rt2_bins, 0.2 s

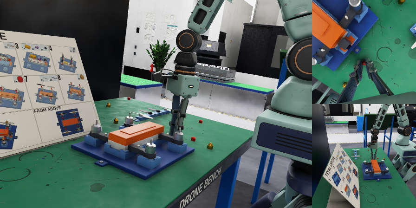R 349 52 24, -1 0 -100, 82 -58 -1, 13. Base. Camera -10 855 287, 47 -86 -21, -85 -50 13

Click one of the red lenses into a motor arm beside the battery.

0 128 133 148 128 128 125 240 128 128 128
